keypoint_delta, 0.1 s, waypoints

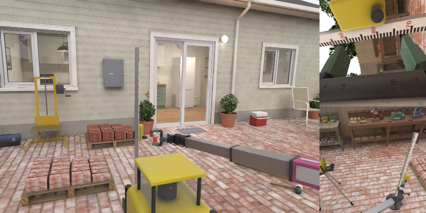R -35 500 1618, -99 1 16, 1 100 1, 94. Camera 1335, 0 16 99, 100 -2 0

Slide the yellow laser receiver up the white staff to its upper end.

R498502503501498502500498501
